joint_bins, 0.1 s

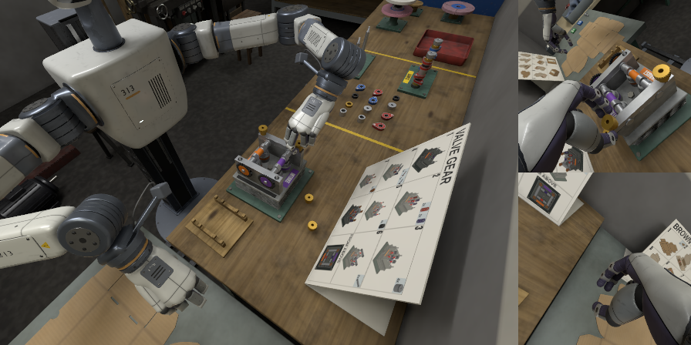R joints 105 65 -98 112 71 -67 49, 564 -285 136, 0 0 -100, 100 5 0, 24, tips 15 27 124, 23 66 126, 7 67 125, -9 40 66, -21 39 59. L joints 97 42 -86 83 125 -79 -58, 551 143 165, 0 0 -100, 16 99 0, 29, tips 15 -25 125, 24 -68 126, 7 -69 126, -10 -40 62, -22 -39 56. Torso joints 624. Camera 766 -271 657, -40 44 -80, 80 60 -6

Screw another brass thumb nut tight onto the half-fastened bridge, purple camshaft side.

128 128 128 128 128 128 128 65 128 128 128 128 128 128 128 128 128 128 128 128 128 128 128 133 136 122 145 109 148 175 74 128 128 128 128 128 128 128 128 128 128 128 128 128 128 128 128
